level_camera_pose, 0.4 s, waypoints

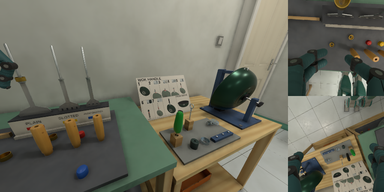R 296 -173 129, 0 100 -1, -100 0 0, 126, tips 0 -75 146, 12 74 147, -12 74 147. L -389 54 235, -3 100 1, 93 3 37, 34, tips 0 26 146, 12 -25 147, -12 -25 147. Base. Camera 281, 0 35 94, 100 0 0
R574457282500600499400500500126t500500500i500500500m500500500 L403513309497600501593503537034t500500500i500500500m500500500 B500500500

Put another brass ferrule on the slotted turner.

L400545300500600500593500537034m500499500
